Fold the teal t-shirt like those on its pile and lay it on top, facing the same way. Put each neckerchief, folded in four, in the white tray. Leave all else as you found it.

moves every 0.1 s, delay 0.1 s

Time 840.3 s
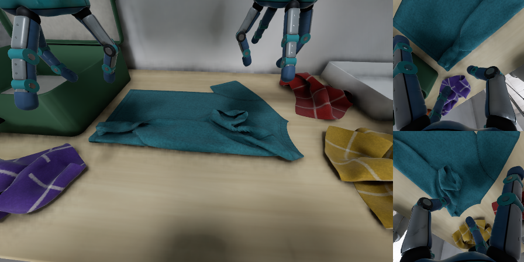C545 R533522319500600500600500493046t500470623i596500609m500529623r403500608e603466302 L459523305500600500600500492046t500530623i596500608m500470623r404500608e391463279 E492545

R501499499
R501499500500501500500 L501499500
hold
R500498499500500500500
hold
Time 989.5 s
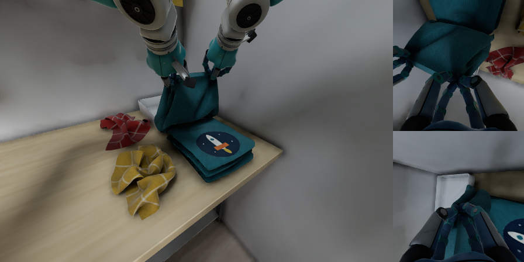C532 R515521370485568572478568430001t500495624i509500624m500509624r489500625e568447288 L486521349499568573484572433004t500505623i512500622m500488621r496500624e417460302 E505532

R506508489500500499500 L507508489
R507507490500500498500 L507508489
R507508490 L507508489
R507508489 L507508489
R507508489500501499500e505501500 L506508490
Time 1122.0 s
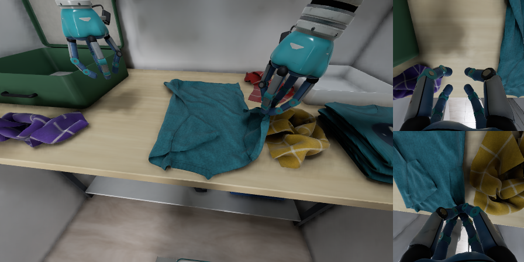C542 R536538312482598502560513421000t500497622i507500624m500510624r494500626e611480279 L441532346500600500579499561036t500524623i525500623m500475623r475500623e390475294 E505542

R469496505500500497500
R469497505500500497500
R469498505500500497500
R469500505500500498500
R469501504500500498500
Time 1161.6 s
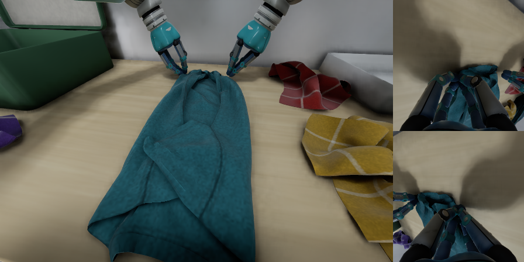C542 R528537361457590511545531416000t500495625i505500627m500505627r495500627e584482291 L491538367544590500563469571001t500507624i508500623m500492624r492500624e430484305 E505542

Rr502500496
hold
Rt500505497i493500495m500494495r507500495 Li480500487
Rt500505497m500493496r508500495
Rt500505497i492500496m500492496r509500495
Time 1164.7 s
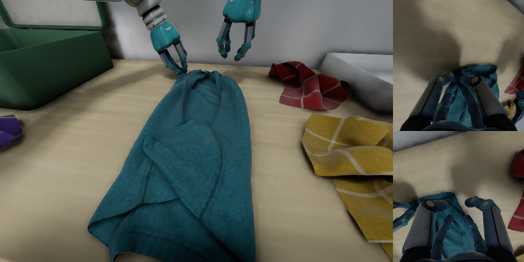C542 R526524359497598520539520410032t500477623i524500623m500523623r478500623e576467294 L490538367544590500563469571001t500507624i508500623m500492624r492500624e430484305 E505542

R496504503499514502500t500504498i494500498m500493497r507500497
R496505503500514502500t500500501i498500500m500499500r501500500
R496506503500514503500t500503499i495500498m500495498r505500498
R496506504499514503500t500507497i490500496m500490496r509500496
R496508504499514502500t500499500i501500501m500502501r498500501
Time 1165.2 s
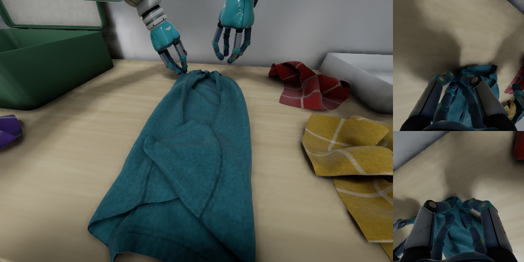C542 R524528362497598520512520403023t500481622i518500621m500517622r483500621e570469294 L490538367544590500563469571001t500507624i508500623m500492624r492500624e430484305 E505542

R495509503500514502500
R495509502500511502500i506500503r493500503
R497510502500507501500t500498501
R497510502
R497509501500501500500
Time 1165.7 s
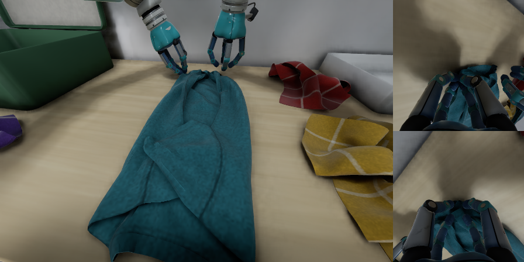C542 R522534364498598519492519402027t500479623i520500623m500520623r480500623e563472294 L490538367544590500563469571001t500507624i508500623m500492624r492500624e430484305 E505542

R499505500
hold
hold
hold
R499499499500498500500t500496500i505500500m500504500r496500500
R499500498500495500500
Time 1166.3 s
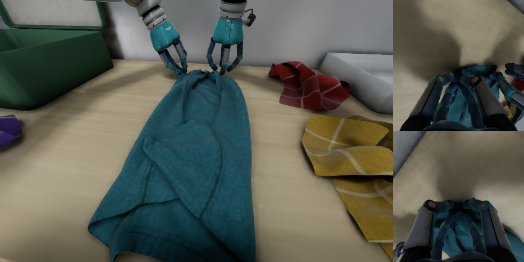C542 R521536364498598519491519402028t500479623i520500623m500520623r480500623e560474293 L490538367544590500563469571001t500507624i508500623m500492624r492500624e430484305 E505542

R499501497500492499500m500504500
R499502497499490499500
R498504497499491499500
R499505498500494499500
R500505499500497499500
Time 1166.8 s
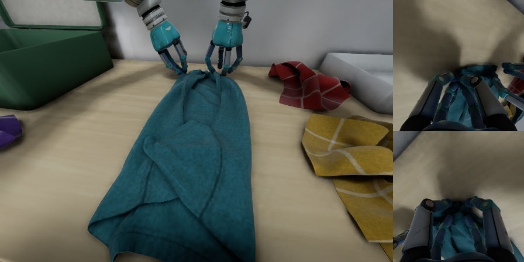C542 R520538363497598517505518402036t500475623i525500623m500525623r476500623e560475293 L490538367544590500563469571001t500507624i508500623m500492624r492500624e430484305 E505542

R500506499
R499505498
R499503499
R500502499
Rm500501501
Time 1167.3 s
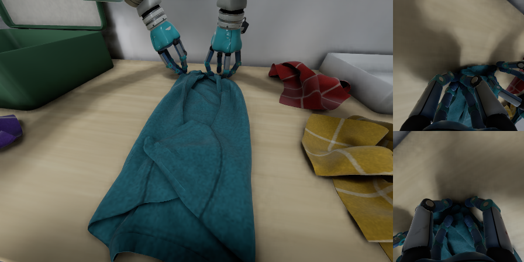C542 R520541363497598517508517402035t500475623i525500623m500524622r476500623e559476293 L490538367544590500563469571001t500507624i508500623m500492624r492500624e430484305 E505542

hold
Rm500502502r499500501
Rt500504500i496500500m500499501r503500500
Ri495500500m500497501r504500500
Rt500505500m500497501r504500500
Rt500505500i495500500m500497501r504500500
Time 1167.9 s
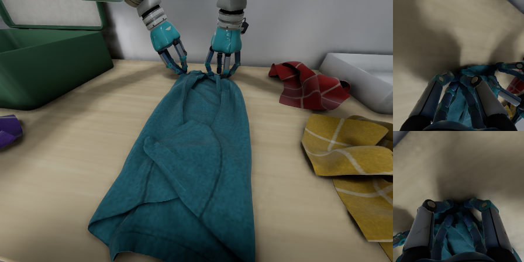C542 R520541363497599517508517402029t500479623i522500623m500521622r478500623e559476293 L490538367544590500563469571001t500507624i508500623m500492624r492500624e430484305 E505542

Rt500504500i495500500m500496500r504500500
Rt500505500i495500500m500496500r505500500
Rt500505500i495500500m500496500r505500500
R500501499t500505500i495500500m500496501r505500500
Rt500505500i495500500m500496501r506500500
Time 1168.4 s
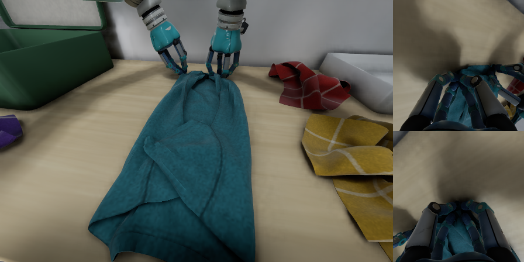C542 R520541363497598517508517402017t500486623i515500623m500516623r483500624e559477293 L491538367544590500563469571001t500507624i508500623m500492624r492500624e430484305 E505542

R501501500500500500500t500505500i495500500m500495500r506500500
Rt500505500i494500500m500494500r507500499
Rt500505500i494500500m500494500r507500499
Rt500505500i494500499m500494499r508500499
Rt500505500i493500500m500498499r508500499
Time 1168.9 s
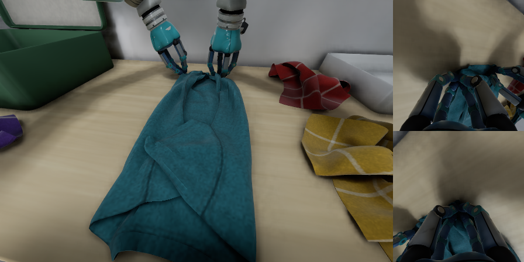C542 R520541363497598517508517402006t500493624i509500624m500512624r488500624e559477293 L490538367544590500563469571001t500507624i508500623m500492624r492500624e430484305 E505542

Rt500506500i492500502r508500499
Rt500507499i492500501r503500498
Rt500508496i486500494m500489495r513500494
Rt500519486i468500479m500473483r529500480
Rt500527477i456500462m500463470r540500466
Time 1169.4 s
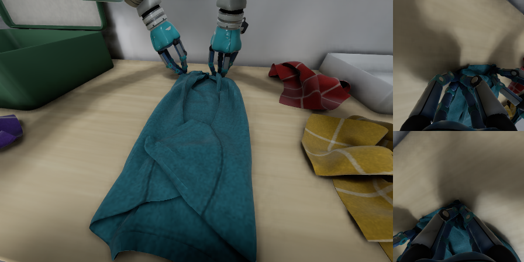C542 R520541363497598517508517402000t500497625i506500628m500510623r491500625e559476293 L490538367544590500563469571001t500507624i508500623m500492624r492500624e430484305 E505542

Rt500528475i453500456m500462465r540500461
Rt500526477m500463466r539500462
Rt500524479i454500457
R500502498m500466468
hold
Rt500525478
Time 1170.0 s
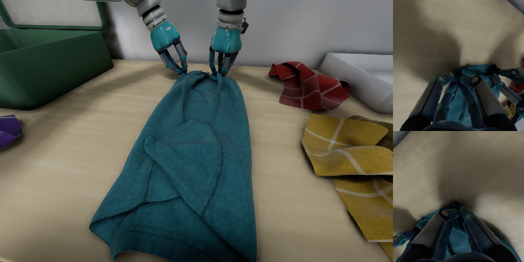C542 R520541363497598517508518402000t500499622i505500627m500506622r493500624e559476293 L491538367544590500563469571001t500507624i508500623m500492624r492500624e430484305 E505542

hold
R499503499
hold
R499503498
hold
hold
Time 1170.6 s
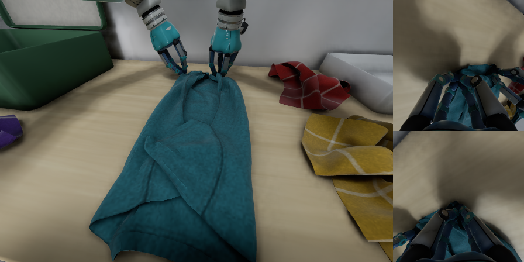C542 R520541363497598517508518402000t500499622i505500627m500506622r493500624e558477293 L490538367544590500563469571001t500507624i508500623m500492624r492500624e430484305 E505542

hold
hold
R500504498
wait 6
R501501498
R503498497
R505494496 L501498499
R508491496500499500500 L501497499
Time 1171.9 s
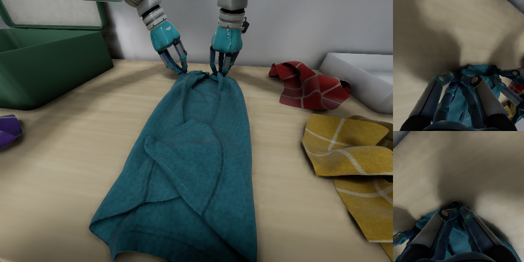C542 R521540363497598517508517402000t500499622i505500627m500506622r493500624e560476293 L491538367544590500563469571001t500507624i508500623m500492624r492500624e430484305 E505542

R511491496501497501500 L501496498
R513492495501495502500 L501497498
R514494495501494502500 L501498498
R512495495501494502500 L501498498
R510497496501495502500
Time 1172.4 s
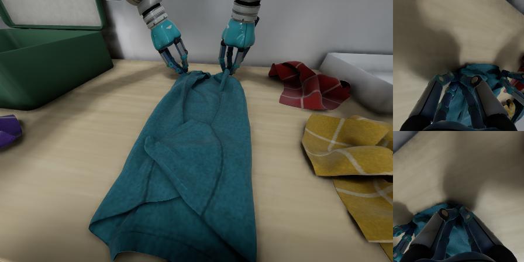C542 R527537361493598518516519403000t500499622i505500627m500506622r493500624e573475293 L491537367544590500563469571001t500507624i508500623m500492624r492500624e429484305 E505542

R508498496501496501500 L500498499
hold
R501498499
hold
hold
R501495498501499501500 L500494498501500501500
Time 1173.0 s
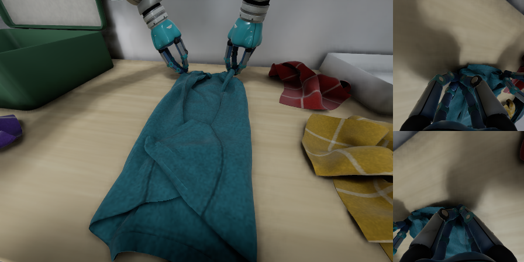C542 R530537360491598519520520404000t500499622i505500627m500506622r493500624e579475293 L491537367544590500563469571001t500507624i508500623m500492624r492500624e429484305 E505542

R503490497501498502500 L499490497502501502500
R505486495502497502500 L498485496504501502500
R505482494503496503500e519498497 L498481495505501502500
R504479493503495503500 L498478494506502502500
R503479491503496503500 L499477492506502502500
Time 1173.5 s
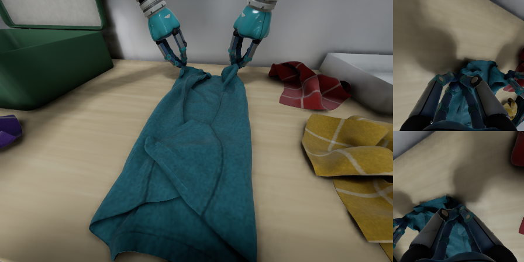C542 R531530358486597522524525406000t500499622i505500627m500506622r493500624e586473292 L490531365541591505566466568001t500507624i508500623m500492624r492500624e424482305 E505542

R500478490503497503500 L498477491506501503500
R499477490503497502500 L498477490505500502500
R499477489504497501500 L498477489505500502500
R499478488504498502500 L498477489505500502500
R499480489503498502500 L498479489505500502500
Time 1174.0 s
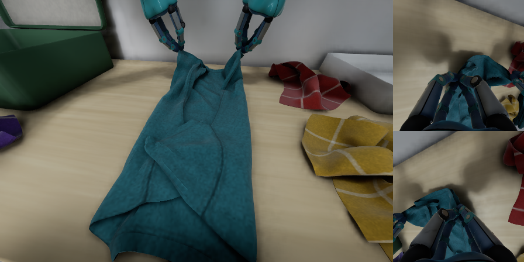C542 R531519353481594527528532410000t500499622i505500627m500506622r493500624e595469290 L489519361537592515568462563001t500507624i508500623m500492624r492500624e415476305 E505542

R499482490502498501500 L498482489504501502500
R499486491502498501500 L499487491503501501500
R499490493 L499490493502500501500
R499494496 L500493495
hold
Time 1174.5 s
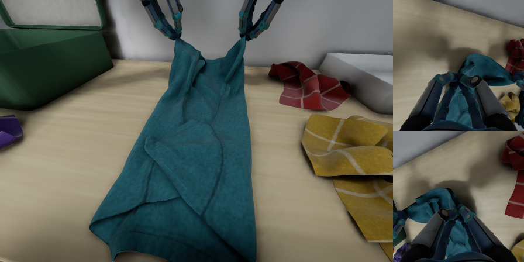C542 R531512349478593530530536412000t500499622i505500627m500506622r493500624e599465288 L488512356535591520569460560001t500507624i508500623m500492624r492500624e411472304 E505542

hold
L500499500
R500499499501500500500
hold
hold
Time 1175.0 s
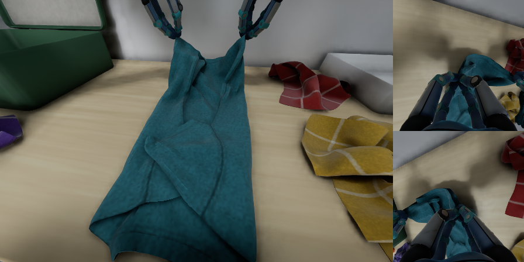C542 R531511349478593531530536412000t500499622i505500627m500506622r493500624e600465288 L488511356535591520569460560001t500507624i508500623m500492624r492500624e411471304 E505542

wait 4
R500498499 B498500500
B491500501
B480500502
B468500503
B457500504
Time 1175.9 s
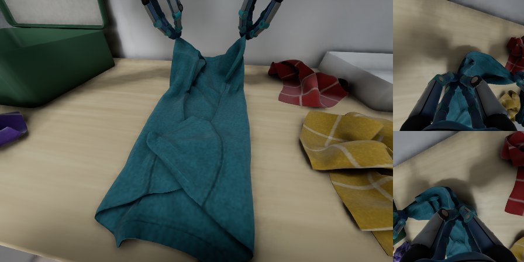C542 R531512348478593531530536412000t500499622i505500627m500506622r493500624e600465287 L489512356535592520569460560001t500507624i508500623m500492624r492500624e410471304 E505542

B449500505
B442500506
B438500506
B436500507
B438500507
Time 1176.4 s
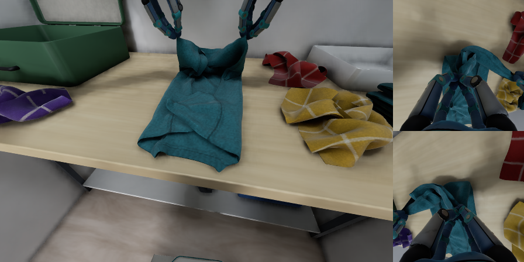C542 R531511348478593531530536412000t500499622i505500627m500506622r493500624e600465288 L488511356535591520569460560001t500507624i508500623m500492624r492500624e410471304 E505542

B441500507
B448500506
Lr522500485 B457501505
Lr522500486 B466501505
B478501506
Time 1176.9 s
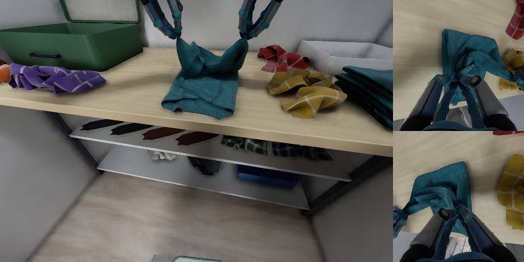C542 R531511349479593531530537412000t500499623i505500627m500506622r493500624e600465288 L488511356535591520569460560001t500507624i508500623m500492624r492500624e411471305 E505542

B490501506
hold
hold
hold
hold
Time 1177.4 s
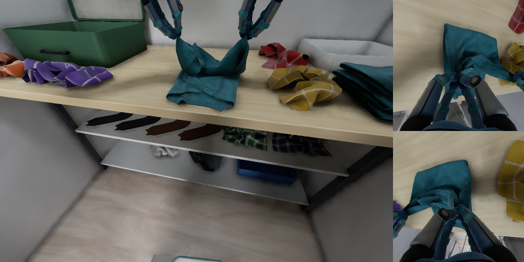C542 R531512348478593531530536412000t500499623i505500627m500506622r493500624e600465287 L489512356535591520569460560001t500507624i508500623m500492624r493500624e410471304 E505542

hold
hold
hold
hold
B500500500
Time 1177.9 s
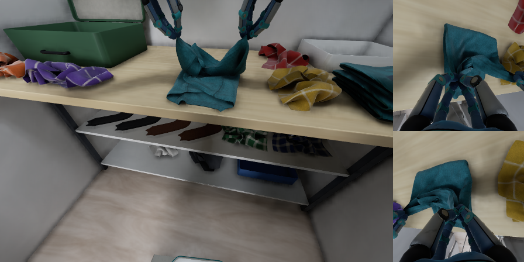C542 R531511349478593531530536412000t500499623i505500627m500506622r493500624e600465288 L488511356535591520569460560001t500507624i508500623m500492624r493500624e411471304 E505542

hold
R500499497 L499499497501500500500
R499500493502500499500 L498500494502501500500
R498501489503500498500 L496502490504501500500
R496503484504499498500 L495503486506501500500
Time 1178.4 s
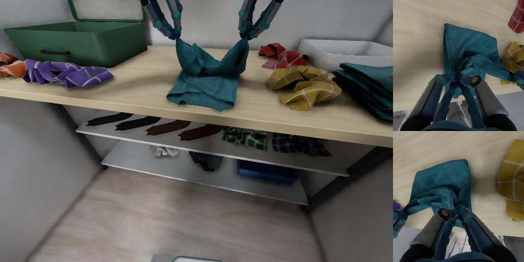C542 R530512347479592532530537412000t500499623i505500627m500506622r493500624e600465287 L488512355535591521570459559001t500507624i508500623m500492624r493500624e409472304 E505542

R496505481506499498500 L494506483507501500500
R496507479507499497500 L494508482507502500500
R495508479507499497500 L494509481508502500500
R495509479506499497500 L494509481508502500500
R496510480506498496500 L495511482507501501500
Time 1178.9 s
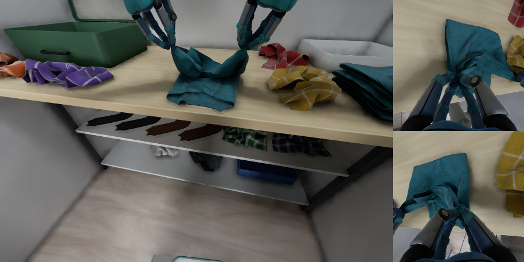C542 R528515338483589542534545417000t500499623i505500627m500506622r493500624e604466286 L485516347536588532571452551001t500507624i508500623m500492624r493500624e400474300 E505542

R496512481506498496500 L496512483506500501500
R495514482506498496500 L496514483506500501500
R495515482506497496500 L496515484506501501500
R496516483506497496500 L497515485506501501500
R497518484506498496500 L497516486506500502500
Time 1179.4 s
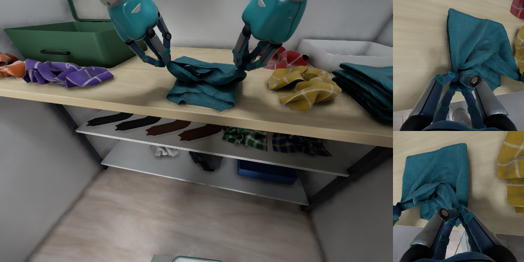C542 R526523328487585551541552425000t500499623i505500627m500506622r493500624e603470286 L483523338536583542572447544001t500507624i508500623m500492624r493500624e394479297 E505542

R497517486506498496500 L497516487506499502500
R497516488506498496500m500466468r538500463 L498515489505500501500
R497514491505498497500 L499514491504500501500
R498510493503499498500 L499510493503500501500
R499506495502499498500t500525478i455500457 L500506496502500501500
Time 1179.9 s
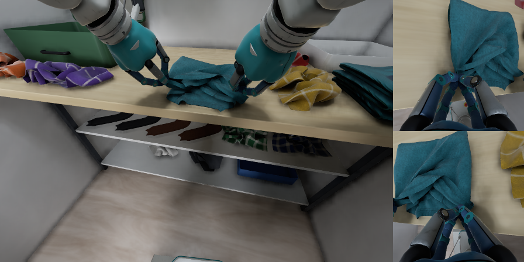C542 R524532322491580560547556432000t500499623i505500627m500506622r493500624e601477286 L481532332533580550573444539001t500507624i508500623m500492624r494500624e392486294 E505542

Ri461500455 L500502498
hold
Rt500524479i463500459m500468470r536500466
Rt500518486i469500472m500475480r529500476
R501497500t500511492i478500483m500484489r521500486 L500497499
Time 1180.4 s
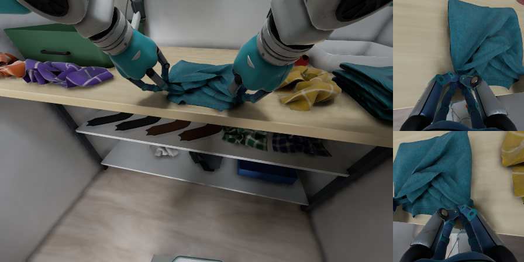C542 R524534321492579561549557434000t500499622i506500626m500506622r493500624e600478286 L481534332533579552574444538001t500507624i508500623m500492624r494500624e392488293 E505542

R502495501t500504496i488500491m500493495r511500493e500493501 L500496500
R503492502t500501498i493500496m500499499r505500497e502493500 L500494500
R505489503i493500496e505492499 L499492501
R507487503t500501499 L500490501
R509486502i493500496 L500490502
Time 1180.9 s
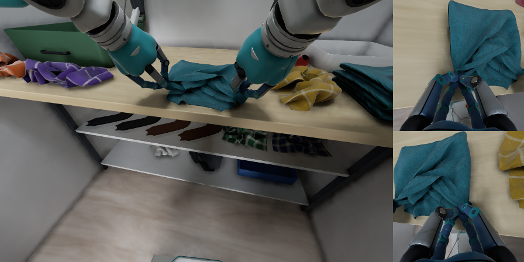C542 R525531322492579561549557434000t500497621i508500625m500508622r491500624e601475286 L481532332533579552574444538001t500507624i508500623m500492624r494500624e392487294 E505542

R510488501 L500489502
R511490499r506500497 L500488502
R511491497500500501500 L500489502
R512493497t500501499 L500490502
R512495497500500501500 L500491501
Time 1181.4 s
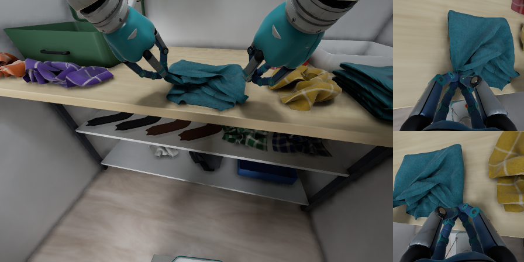C542 R531526322491579561549557434000t500497621i508500625m500508622r491500624e607471284 L481527333533579552574444538001t500507624i508500623m500492624r494500624e392484295 E505542

R509496497 L500493501
R506497498500499501500t500501499 L500495500
Ri494500497
R501499499m500497499
hold
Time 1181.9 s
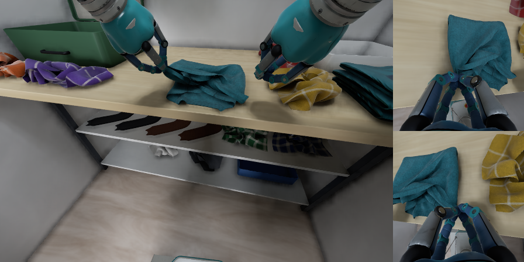C542 R535524321489579561548558434000t500497621i508500625m500508622r491500624e612470281 L481525334533579552574444538001t500507624i508500623m500492624r494500624e392482295 E505542

Rt500501499
R499497500499501500500t500500499i495500497m500498499r504500497
R498494502496500499500t500493500i503500499m500504500r497500499
R495491506494500498500t500485501i512500500m500510501r489500500
R493489508491499498500t500483501i515500500m500512501r487500500
R491488510488499498500t500489501i511500500
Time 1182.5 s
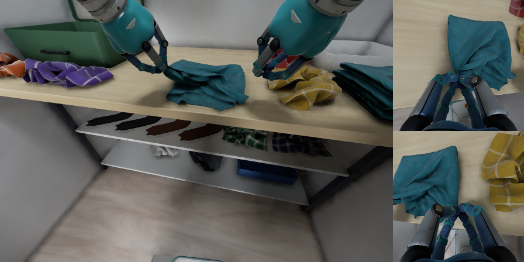C542 R534523323491582557549553431007t500490620i511500624m500511622r488500623e610468282 L481525334533579552574444538001t500507624i508500623m500492624r494500623e392482295 E505542

R489489513487499497500t500495501r495500500
R487492515486499497500t500493501i507500499m500508500r493500500
R486496516486500498500
R485499518487500498500t500496501i504500500r496500500
R484502519487499498500i501500500r499500500
